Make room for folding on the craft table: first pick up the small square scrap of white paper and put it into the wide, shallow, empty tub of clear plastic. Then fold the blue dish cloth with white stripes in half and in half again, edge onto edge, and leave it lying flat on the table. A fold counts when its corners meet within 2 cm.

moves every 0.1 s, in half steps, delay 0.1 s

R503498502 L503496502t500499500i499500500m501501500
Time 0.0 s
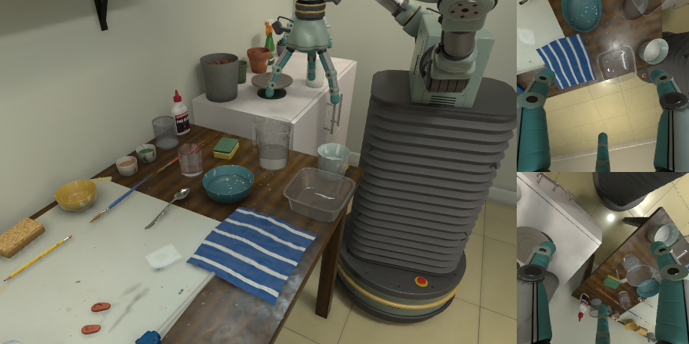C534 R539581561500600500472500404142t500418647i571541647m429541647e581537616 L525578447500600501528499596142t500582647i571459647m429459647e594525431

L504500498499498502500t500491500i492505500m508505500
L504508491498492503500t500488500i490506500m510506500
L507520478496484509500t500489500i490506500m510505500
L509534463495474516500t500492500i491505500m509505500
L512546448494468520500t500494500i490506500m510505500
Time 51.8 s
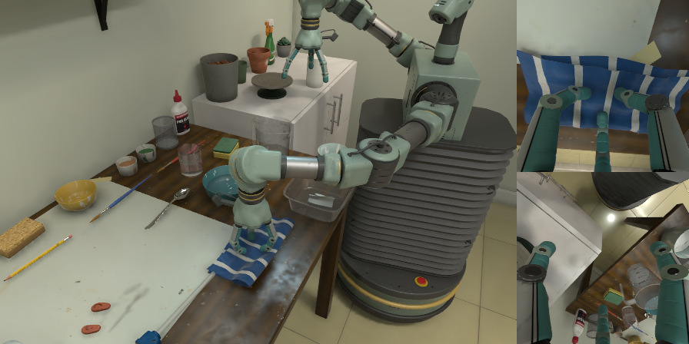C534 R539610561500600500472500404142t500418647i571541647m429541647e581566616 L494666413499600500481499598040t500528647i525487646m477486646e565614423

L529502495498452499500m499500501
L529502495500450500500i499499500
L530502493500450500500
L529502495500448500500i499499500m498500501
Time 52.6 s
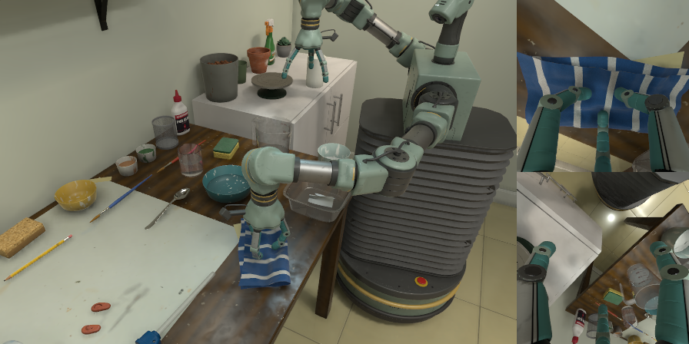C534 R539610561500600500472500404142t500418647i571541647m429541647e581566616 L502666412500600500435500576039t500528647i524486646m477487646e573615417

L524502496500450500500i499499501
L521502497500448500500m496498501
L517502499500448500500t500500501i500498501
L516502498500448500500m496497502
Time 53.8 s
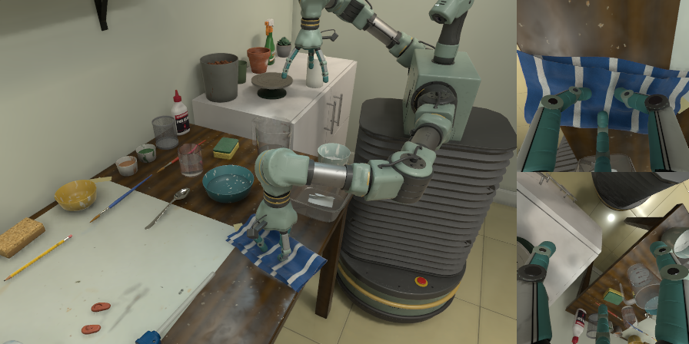C534 R539610561500600500472500404142t500418647i571541647m429541647e581566616 L508666410500600500400500506039t500528647i524486647m476486647e579616413

L510502499500468500500
L507502500500480500500
hold
L503502502
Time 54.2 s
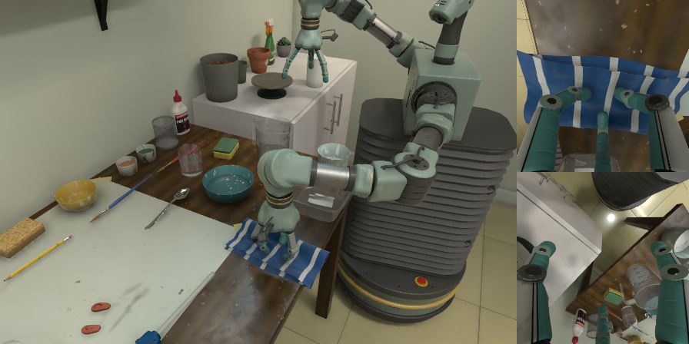C534 R539610561500600500472500404142t500418647i571541647m429541647e581566616 L509666410499600500401500489040t500528647i524486646m476486646e580616412

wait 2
Lt500501500i501499501m496498502
L503500502
L503492502499500502500
L503482502502500504500
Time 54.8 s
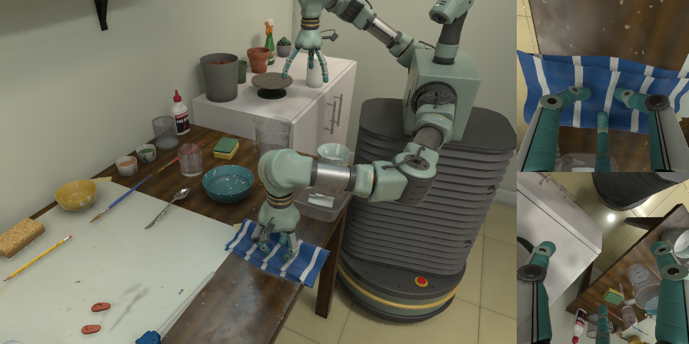C534 R539610561500600500472500404142t500418647i571541647m429541647e581566616 L509666410499600500401499488042t500528647i525485647m475485647e580616412

L506468502505500510500
L510458499507502514500t500504500i503498500m495497500
L520460491511508524500t500505500i504498500m498499499
L528470487515516529500i503499499
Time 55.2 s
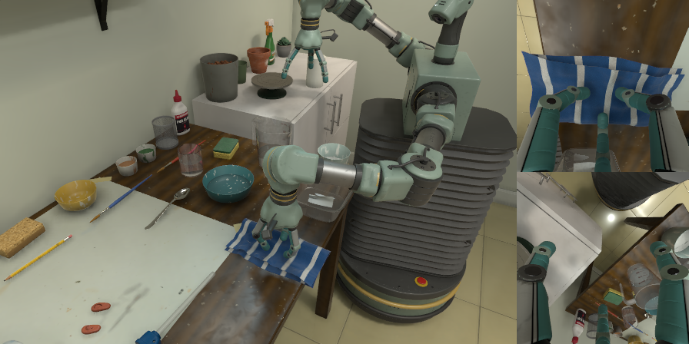C534 R539610561500600500472500404142t500418647i571541647m429541647e581566616 L510662410493600504401493489049t500532647i527484647m470483648e585615410

L536482481516520534500m501500499
L539488480516522539500
L542490479516522541500
L543492480516524541500
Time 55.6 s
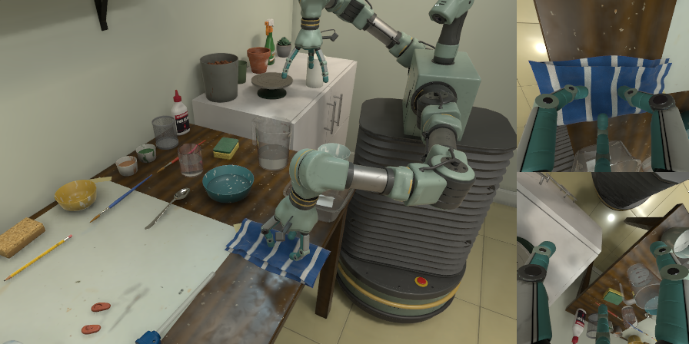C534 R539610561500600500472500404142t500418647i571541647m429541647e581566616 L515660406475596514403475499050t500533647i529484646m471483647e600612404

L545494479515524543500
L545494479513522542500
L545494479512520544500
L543496478511520545500
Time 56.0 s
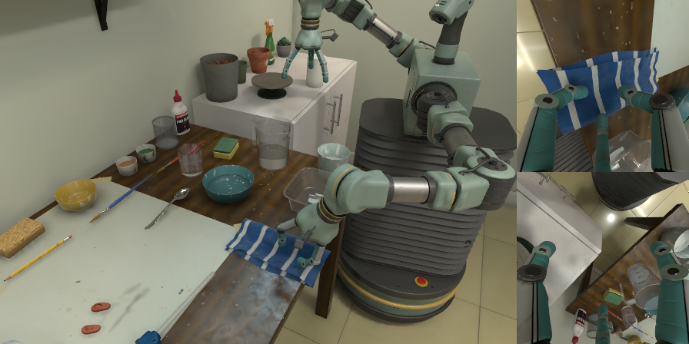C534 R539610561500600500472500404142t500418647i571541647m429541647e581566616 L521659403457587525412453508050t500533647i529483646m472483647e617611401

L542496479509520546500
L543496478509518546500
L542496479509518546500
L545498479507518545500
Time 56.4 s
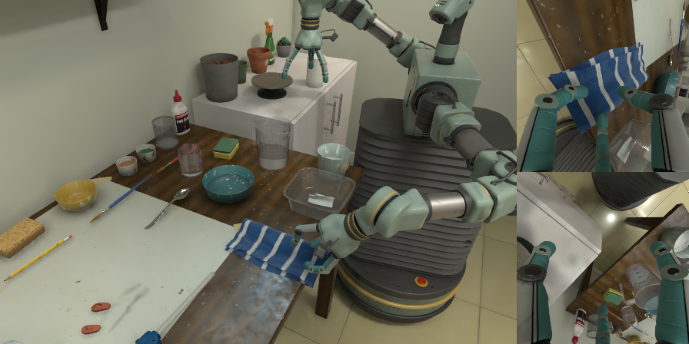C534 R539610561500600500472500404142t500418647i571541647m429541647e581566616 L527658400440572534427433514050t500533647i529483646m472483647e630615400

L542498479506516547500
L542498479506516547500
L542498479505514548500
L541500481503512547500
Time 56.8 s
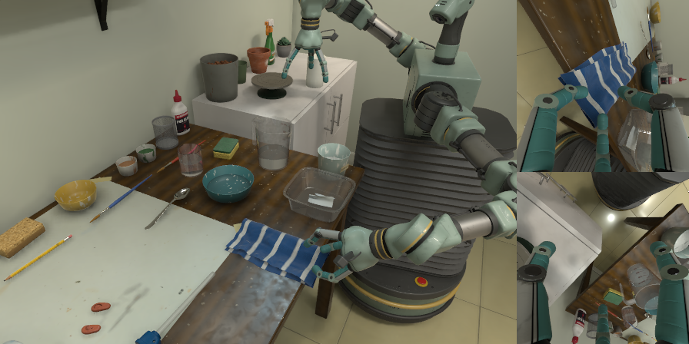C534 R539610561500600500472500404142t500418647i571541647m429541647e581566616 L533658396426552543451415517050t500533647i529483646m472483647e640624402

L537508483504510545500
L531518484506508542500
L524538489510506537500
L516554494510502533500
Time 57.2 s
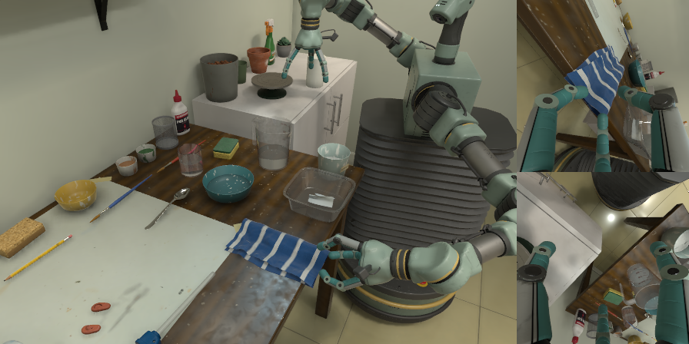C534 R539610561500600500472500404142t500418647i571541647m429541647e581566616 L538660394419535547469406516050t500533647i529483646m472483647e645637405

L511566498512502529500
L507570500514500526500
L500560504512500522500
L492548509511500519500
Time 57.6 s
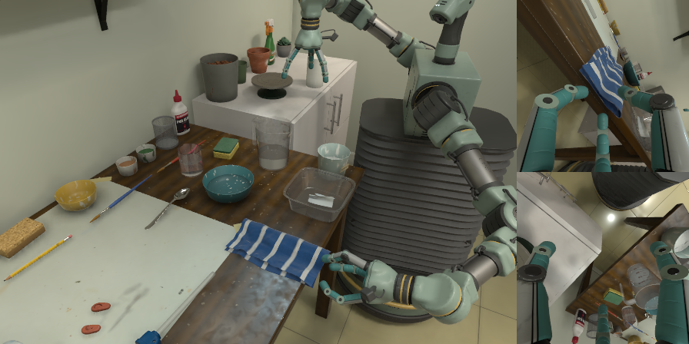C534 R539610561500600500472500404142t500418647i571541647m429541647e581566616 L538670393415519549484402509050t500533647i529483646m472483647e643649409

L481528514507500514500
L474514519507500512500
L472504518505500508500
L478498516503500507500t500496500i497502500m504503500
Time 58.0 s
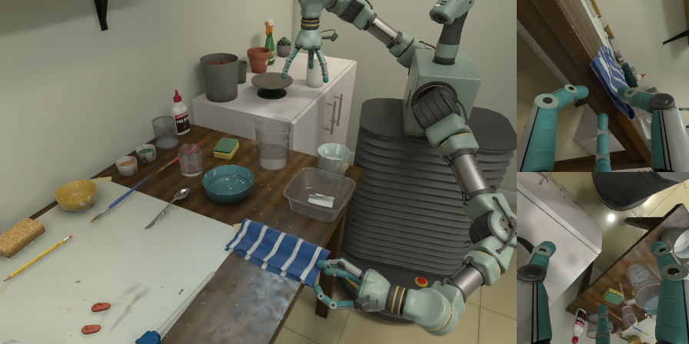C534 R539610561500600500472500404142t500418647i571541647m429541647e581566616 L535674395414510550491401505050t500533647i529483646m472483647e639656411

L486492510t500495500i496502500m505503500
L494488506t500495500m505503500
L501486503t500495500i496502500m505503500
L502484501t500495500i496502500m505503500
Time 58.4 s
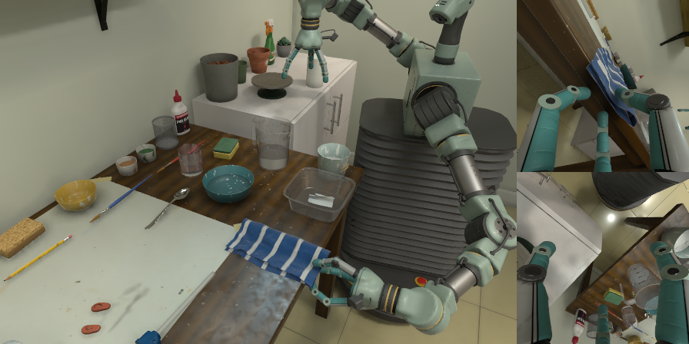C534 R539610561500600500472500404142t500418647i571541647m429541647e581566616 L533673396414508550493400504039t500527647i525486646m477486647e638656411

L502484501t500495500i496502500m505503500
L502484501t500495500i496502500m505503500
L502484501t500495500i496502500m505503500
L502486501t500495500i496502500m505503500
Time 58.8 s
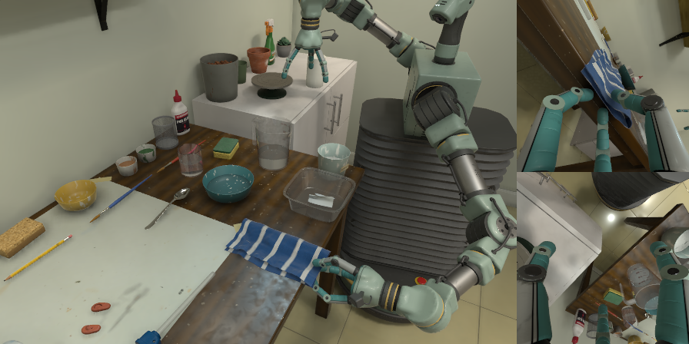C534 R539610561500600500472500404142t500418647i571541647m429541647e581566616 L533671396414509550493400504027t500521647i520488646m483490647e639656411

L502488501t500495500i496502500m505503499
Lt500495500i496503500m505503499
Lt500495500i496503500m505503500
Lt500495500i496503500
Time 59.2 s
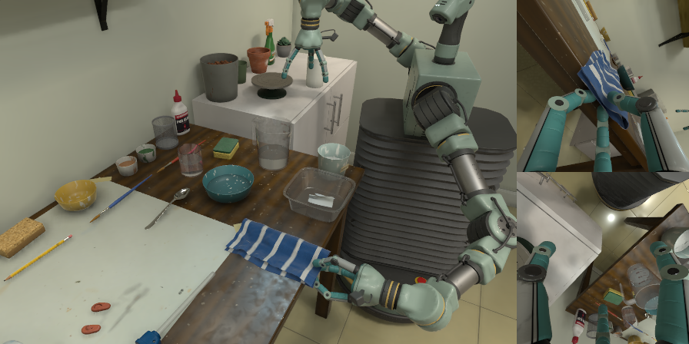C534 R539610561500600500472500404142t500418647i571541647m429541647e581566616 L533670396414509550493400504015t500515647i515491646m489493646e639655411

Lt500495500i496502500m504503500
Lt500495500i496502500m505503500
Lt500495500i496502500m505503500
Lt500495500i496503500m505503500
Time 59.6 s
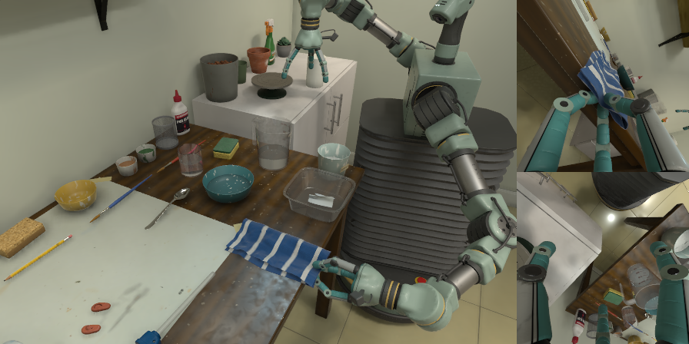C534 R539610561500600500472500404142t500418647i571541647m429541647e581566616 L533670396414509550493400504005t500510647i511493647m492495648e639655411

Lt500493499i495503500m506504499
Lt500492498i495503499
Lt500497498i494504499m503503498
L501496503i495503499
L500492504498500496500t500493497i496502497m507505496
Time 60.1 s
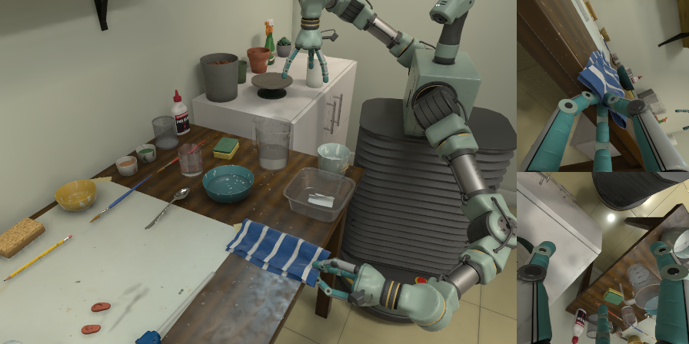C534 R539610561500600500472500404142t500418647i571541647m429541647e581566616 L533670396414509550493400504003t500510649i509495648m492495649e639655411

L497486505494500491500
L494476506489500481500i497502498
L488468507482500472500e503438473
L483458508479500465500
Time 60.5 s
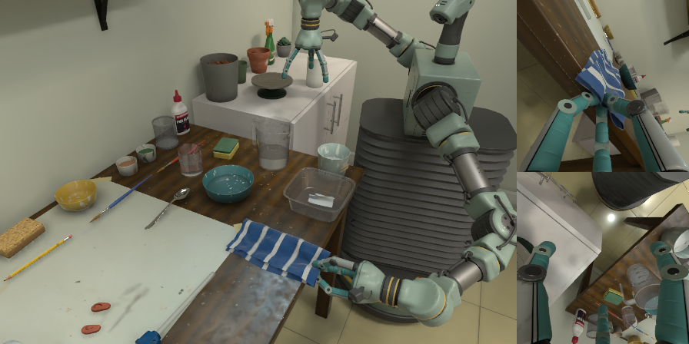C534 R539610561500600500472500404142t500418647i571541647m429541647e581566616 L533668396415518549484402509003t500508648i509494648m494493649e640650408

L479454510477500462500
L475456513477500459500
L474462514475500458500
L476468515475500458500
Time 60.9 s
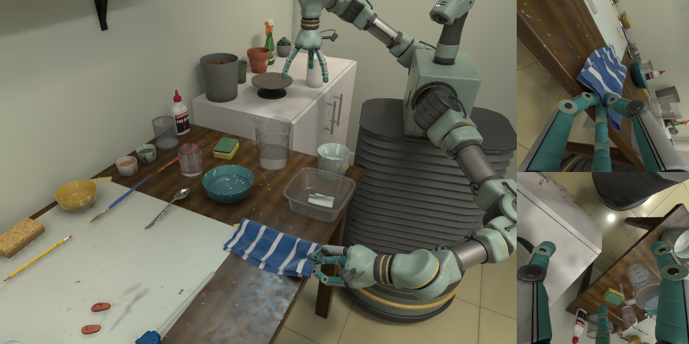C534 R539610562500600500472500404142t500418647i571541647m429541647e581566616 L529663398422542546464409521003t500508649i509494648m494493649e639634403

L475472517475500458500
L474476519475500458500
L474478519475500458500
L471478519475500458500
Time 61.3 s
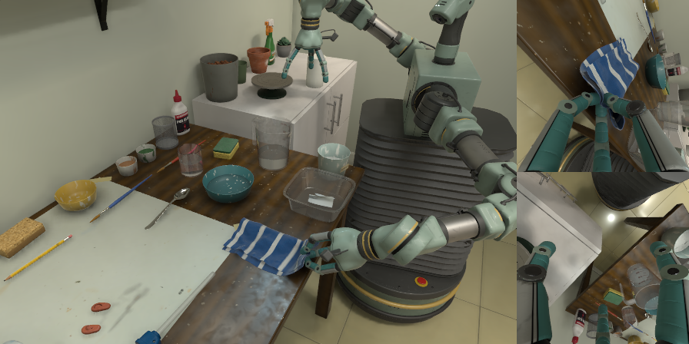C534 R539610561500600500472500404142t500418647i571541647m429541647e581566616 L525660401436567538442426534003t500508649i509494648m494493649e631619400

L472480518475498458500
L472482518475498458500
L475486517475500458500
L475488517475500458500
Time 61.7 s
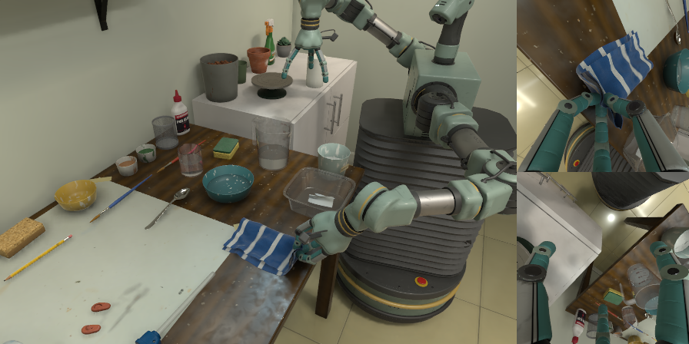C534 R539610561500600500472500404142t500418647i571541647m429541647e581566616 L521658403451583529429444541003t500508649i509494648m494493649e620611400

L476490515473500457500
L476492515473500457500
L477494514473500457500
L479496515475498458500
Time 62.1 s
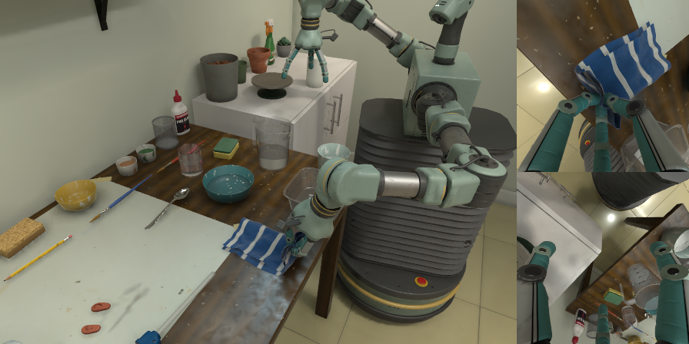C534 R539610561500600500472500404142t500418647i571541647m429541647e581566616 L518658404472595516418468548003t500508649i509494648m494493649e604610403

L478496516475498458500
L474498519475498458500
Re496502495 L466498523477498459500e373524557
L453502532477498462500e370510566
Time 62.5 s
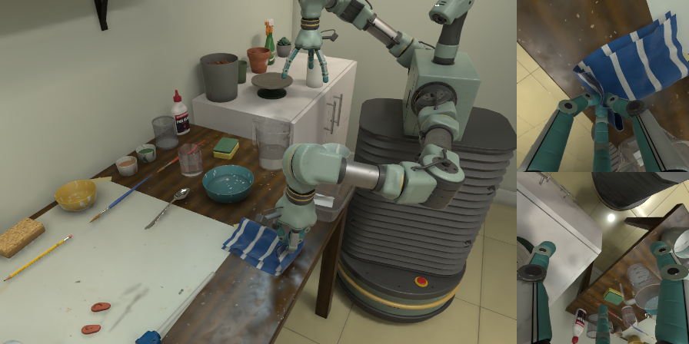C534 R539610561500600500472500404142t500418647i571541647m429541647e581566616 L514659406495600503414494550003t500508649i509494648m494493649e587615409

Re496500495 L442502539478500464500e368490579
Re499500494 L435504542481500471500e377480585
L432506542485500479500e384474587
L434508541491500487500e404476583
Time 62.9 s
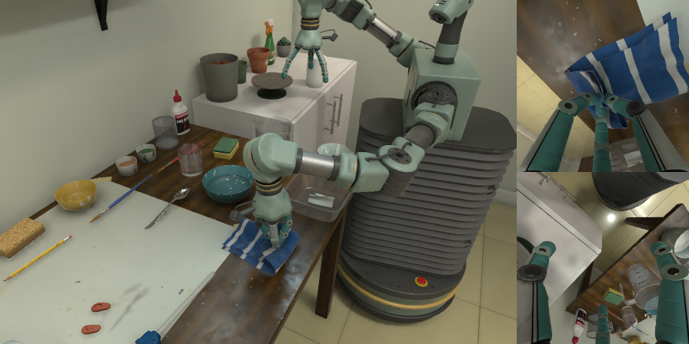C534 R539610561500600500472500404142t500418647i571541647m429541647e581566616 L505660412512599493414514550003t500508649i509494648m494493649e568613421

L435508539e412482581
L446508532e434488569
L460506525
L479504515
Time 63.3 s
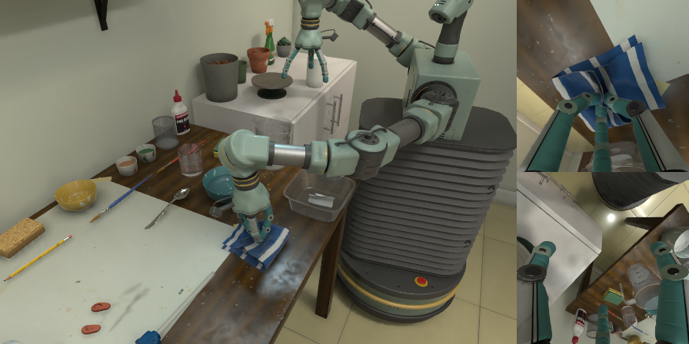C534 R539610561500600500472500404142t500418647i571541647m429541647e581566616 L495662417515598492415517550003t500508649i509494648m494493649e557611431

hold
L500496504
hold
hold
hold
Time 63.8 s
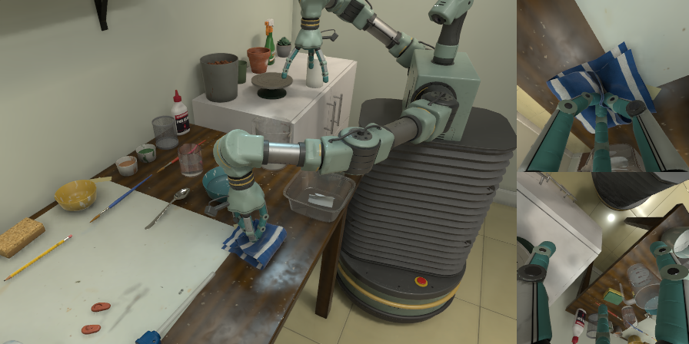C534 R539610561500600500472500404142t500418647i571541647m429541647e581566616 L494662418515599492415517550003t500508649i509494648m494493649e555610433

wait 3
L498498506
L494500510499500502500
L482502517498500503500
L475504520497500505500
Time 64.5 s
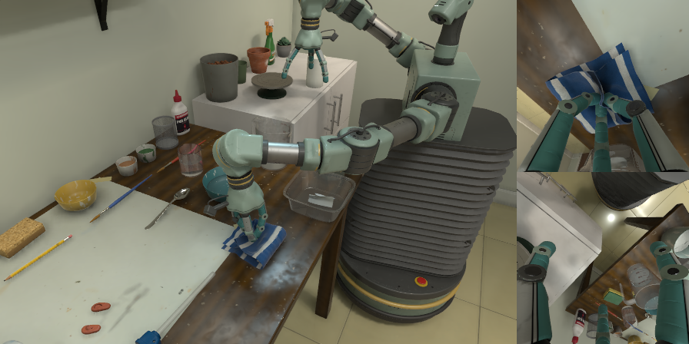C534 R539610561500600500472500404142t500418647i571541647m429541647e581566616 L493663419514599491415517550003t500508649i509494648m494493649e555611434

L470504524497500505500
L468504524497500505500
L472504522497500505500
L478502519
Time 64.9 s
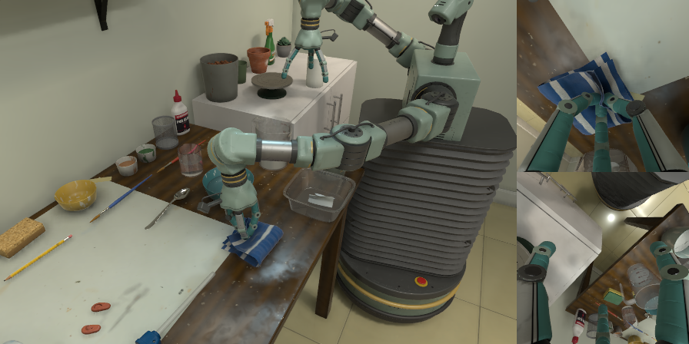C534 R539610561500600500472500404142t500418647i571541647m429541647e581566616 L487664423512599490414515549003t500508649i509494648m494493649e550611439

hold
L496498507
hold
hold
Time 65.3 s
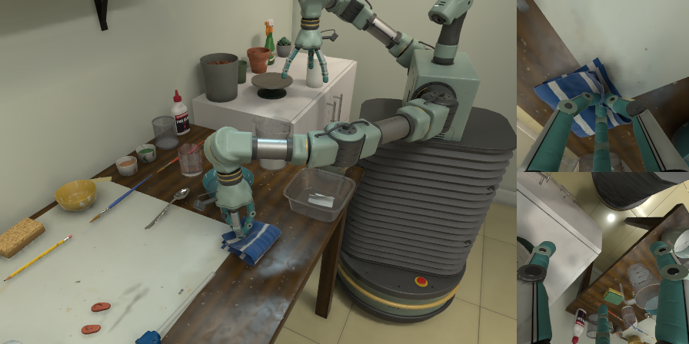C534 R539610561500600500472500404142t500418647i571541647m429541647e581566616 L485664424511599489414515549003t500508649i509494648m494493649e549611442

hold
hold
L503496502499500502500
L502496501t500495498m505506497
L500496500501500503500t500503499i504499499m498502498
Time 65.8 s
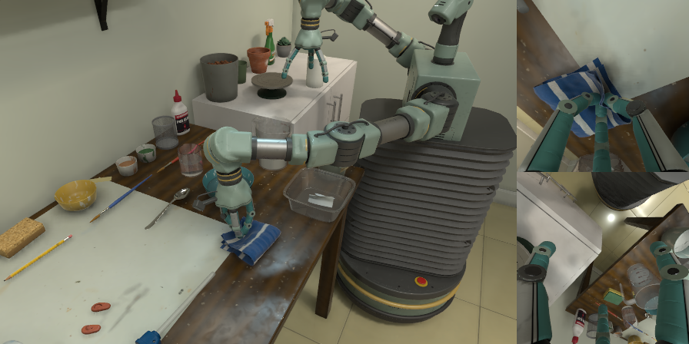C534 R539610561500600500472500404142t500418647i571541647m429541647e581566616 L485664424511599489414515549003t500508649i509494648m494493649e549611442

L499496502502500504500t500519500i515492500m484494499
L500494504506500506500t500529499i523488499m475488498
L500492504507500507500t500522498i520489499m477487499
L497486505507500507500t500513498
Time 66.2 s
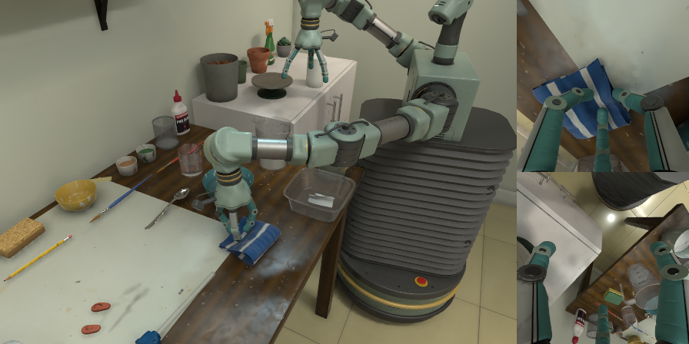C534 R539610561500600500472500404142t500418647i571541647m429541647e581566616 L484664424508599491414512550048t500533648i527484647m474485647e549611441

L497480505506500509500
L498470506506500509500
L503464502508500510500m499500500
L514464497509500508500
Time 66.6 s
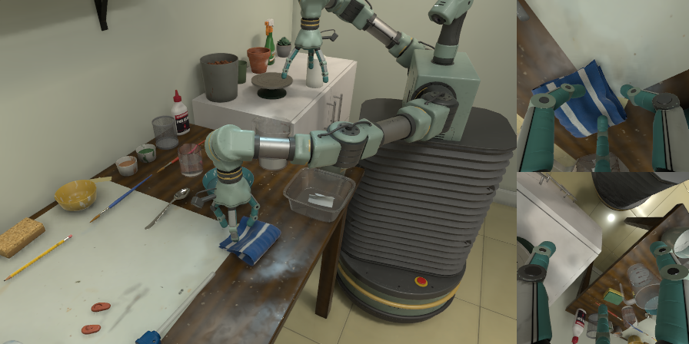C534 R539610561500600500472500404142t500418647i571541647m429541647e581566616 L483661425504600495414506550060t500538647i532481646m467481647e550610439

L526468488509500508500
L543470480510500511500
L556472472510500514500
L564482467
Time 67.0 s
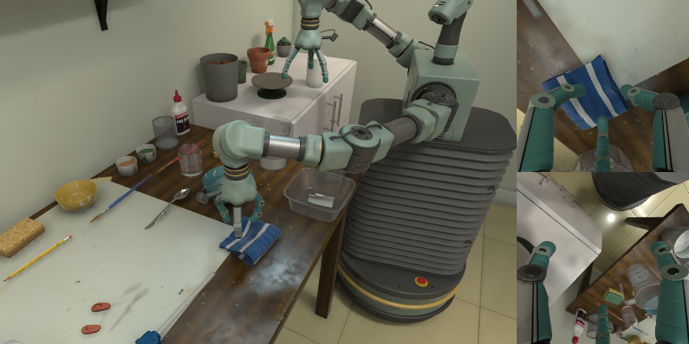C534 R539610561500600500472500404142t500418647i571541647m429541647e581566616 L488656422498600500413499550060t500538647i533481646m467481647e558610430

L563496469506500506500
L550510475
L537520483502500501500
L523526491
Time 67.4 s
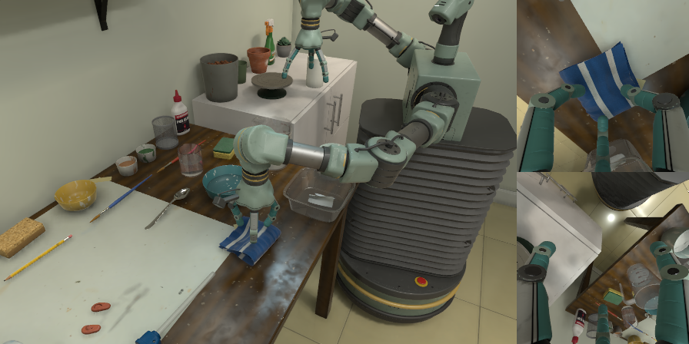C534 R539610561500600500472500404142t500418647i571541647m429541647e581566616 L495657418496600502414495550060t500538647i533481646m467481647e568612421

L513528494
L506530499
L504530500
L503526502
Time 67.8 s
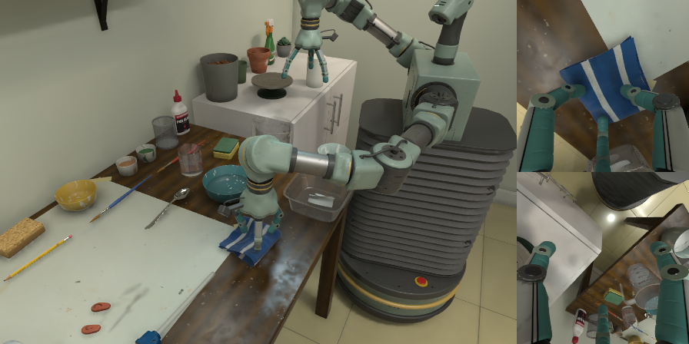C534 R539610561500600500472500404142t500418647i571541647m429541647e581566616 L497662417496600502414495550060t500538647i533481646m467481647e570614419

L503520502
hold
L502504501
hold
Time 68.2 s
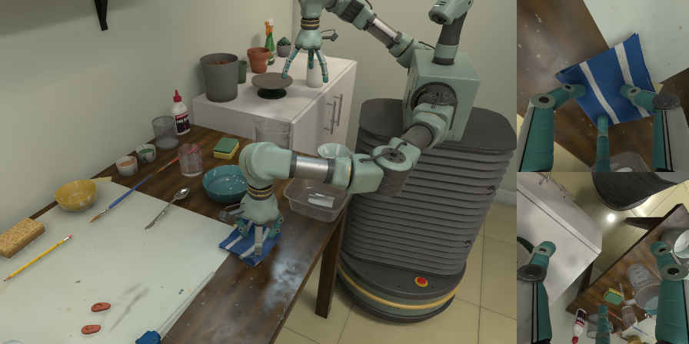C534 R539610561500600500472500404142t500418647i571541647m429541647e581566616 L497665417496600502413495550060t500538647i533481646m467481647e570615419

hold
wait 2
L503486502
L503472502
L504448500
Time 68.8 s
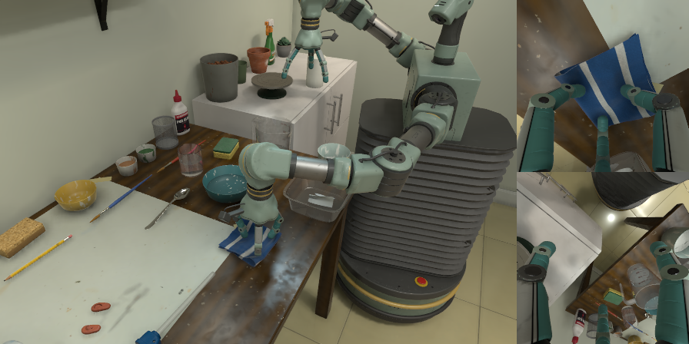C534 R539610561500600500472500404142t500418647i571541647m429541647e581566616 L497664417496600502414495550060t500538647i533481646m467481647e570615419

L507426500t500504500i504498500m496498500
L513402494t500505500i505497500
L520386491m496498500
L529376488e505436503
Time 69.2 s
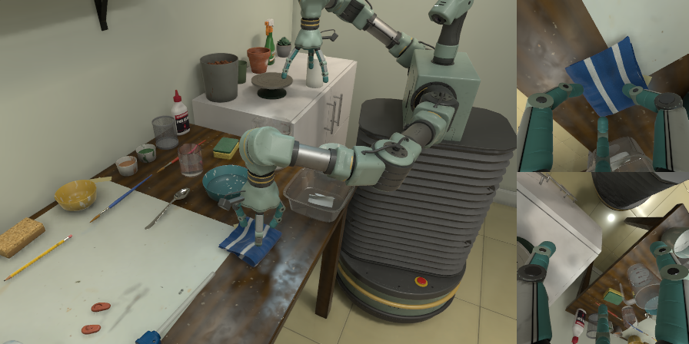C534 R539610561500600500472500404142t500418647i571541647m429541647e581566616 L498649416495600502414495550069t500542646i537479646m464479647e570610419

L533376486e509428504
L532394487e509434504
L526420488e504448505
L516450494e503468507
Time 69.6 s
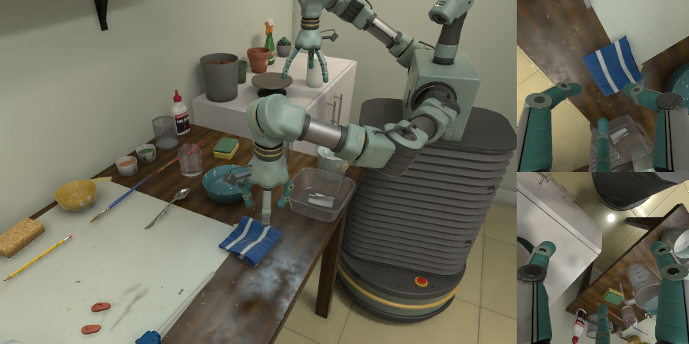C534 R539610561500600500472500404142t500418647i571541647m429541647e581566616 L503635414495600502414495550070t500543646i537478646m463479647e572600419

hold
L504488500
hold
hold
